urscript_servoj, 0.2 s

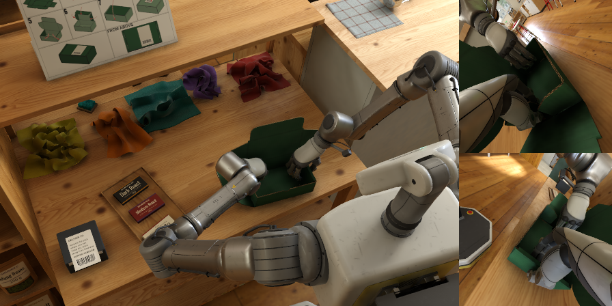R joints 88 40 -135 97 -8 10 77, 521 -93 40, 1 -14 -99, -6 99 -14, 26, tips 16 33 133, 25 74 135, 6 76 135, -11 78 131. L joints 29 40 -56 111 44 -51 -20, 554 93 19, 25 4 -97, -18 98 0, 0, tips 17 -41 134, 24 -56 133, 6 -55 132, -12 -54 130. Torso joints 803. Base. Camera -277 500 1433, 55 -21 -81, -29 -95 5
servoj([1.5422, 0.6988, -2.3590, 1.6890, -0.1313, 0.1772, 1.3437]) # right
rq_move(191) # right
set_thumb([0.016, 0.033, 0.133]) # right
set_index([0.025, 0.074, 0.135]) # right
set_middle([0.006, 0.076, 0.135]) # right
set_ring([-0.011, 0.078, 0.131]) # right
servoj([0.5040, 0.7028, -0.9749, 1.9377, 0.7657, -0.8925, -0.3512]) # left
rq_move(255) # left
set_thumb([0.017, -0.041, 0.134]) # left
set_index([0.024, -0.056, 0.133]) # left
set_middle([0.006, -0.055, 0.132]) # left
set_ring([-0.012, -0.054, 0.130]) # left
set_torso([0.803])
set_base([0.000, 0.000, 0.0000])

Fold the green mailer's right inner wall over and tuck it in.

servoj([1.5428, 0.6935, -2.3613, 1.6827, -0.1283, 0.1828, 1.3456]) # right
rq_move(234) # right
set_thumb([0.016, 0.044, 0.130]) # right
set_index([0.024, 0.067, 0.134]) # right
set_middle([0.006, 0.073, 0.134]) # right
set_ring([-0.011, 0.077, 0.131]) # right
servoj([0.4999, 0.6942, -0.9849, 1.9151, 0.7694, -0.8826, -0.3627]) # left
set_thumb([0.019, -0.062, 0.126]) # left
set_index([0.023, -0.049, 0.131]) # left
set_middle([0.007, -0.055, 0.132]) # left
set_ring([-0.012, -0.055, 0.130]) # left
set_base([0.000, 0.000, 0.0003])
